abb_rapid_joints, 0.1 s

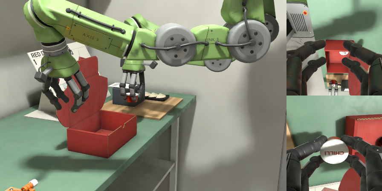R joints -12 -12 54 73 127 148 45, 475 -94 125, 0 14 -99, 1 99 14, 22, tips 19 -19 146, 18 19 146, -18 19 146, -18 -19 146. L joints 28 -11 86 36 124 165 -95, 472 309 209, 0 -31 -95, 100 0 0, 30, tips 18 23 146, 18 -23 147, -18 -23 147, -18 23 147. Torso joints 759. Base. Camera -69 1090 489, 37 -89 -27, -92 -39 1
T_ROB_R: MoveAbsJ [-11.8,-11.9,54.1,72.6,127.5,147.9,45.1], vmax, fine, tool0;
T_ROB_R: g_MoveTo 22.2;
T_ROB_R: Set_thumb [19.0,-19.0,146.1];
T_ROB_R: Set_index [18.4,19.2,146.1];
T_ROB_R: Set_middle [-18.4,19.1,146.3];
T_ROB_R: Set_ring [-18.4,-19.3,146.0];
T_ROB_L: MoveAbsJ [27.7,-11.4,85.8,36.5,123.9,164.8,-94.8], vmax, fine, tool0;
T_ROB_L: g_MoveTo 29.7;
T_ROB_L: Set_thumb [18.4,22.8,146.4];
T_ROB_L: Set_index [18.4,-22.9,146.8];
T_ROB_L: Set_middle [-18.4,-22.9,146.8];
T_ROB_L: Set_ring [-18.4,22.9,146.8];
Set_torso [759.0];
Set_base [0.0,0.0,0.0];

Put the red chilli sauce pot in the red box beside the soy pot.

T_ROB_R: MoveAbsJ [-19.7,-7.8,50.0,72.6,132.0,144.8,55.7], vmax, fine, tool0;
T_ROB_R: g_MoveTo 7.6;
T_ROB_R: Set_thumb [18.5,-8.3,142.6];
T_ROB_R: Set_index [18.4,3.6,140.8];
T_ROB_R: Set_middle [-18.4,2.4,140.5];
T_ROB_R: Set_ring [-18.4,-3.9,140.7];
T_ROB_L: MoveAbsJ [27.7,-11.4,85.6,36.7,124.0,164.7,-94.8], vmax, fine, tool0;
T_ROB_L: g_MoveTo 29.5;
T_ROB_L: Set_thumb [18.4,22.5,146.7];
T_ROB_L: Set_index [18.4,-23.2,146.9];
T_ROB_L: Set_middle [-18.4,-23.2,146.9];
T_ROB_L: Set_ring [-18.4,23.3,146.9];
